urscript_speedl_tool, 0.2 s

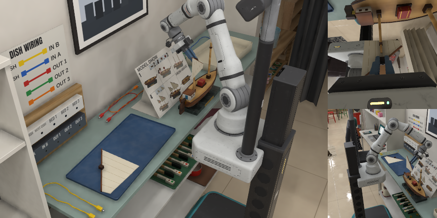R 158 922 1721, 60 71 -38, 53 0 85, 13. Base. Camera 1224, 0 58 81, 100 0 0

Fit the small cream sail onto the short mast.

speedl(in_tool([0.018, -0.004, 0.005, 0.05, 0.00, 0.05]), a=5)
rq_move(255)
set_base([0.000, 0.000, 0.00])
